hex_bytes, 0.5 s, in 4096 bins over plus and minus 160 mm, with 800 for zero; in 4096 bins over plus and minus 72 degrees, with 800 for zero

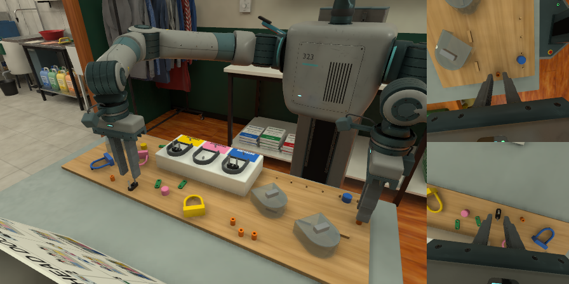R -240 407 553, 1 100 1, -93 0 37, 30. L 325 424 407, 0 100 0, 49 0 87, 25. Camera 1327, -1 50 86, 100 3 0

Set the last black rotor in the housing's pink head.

8008008D4800800800C318008047FE800800800CD5
